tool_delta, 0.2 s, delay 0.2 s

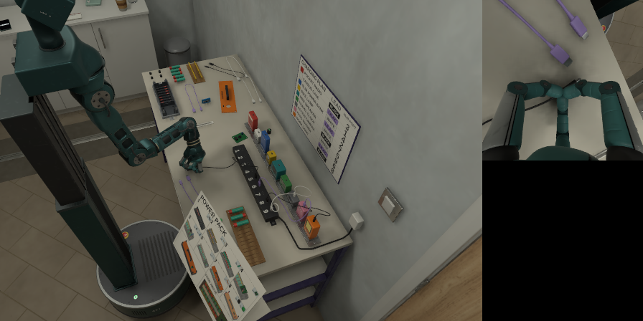R -215 1292 1019, -17 98 -3, -66 -9 75, 2, tips 0 -9 136, 9 5 133, -8 5 136. Base. Camera 1298, 1 77 64, 100 -1 0

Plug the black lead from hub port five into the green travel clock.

R506503467500500500498t500506497i498499499m506496495 B500500500
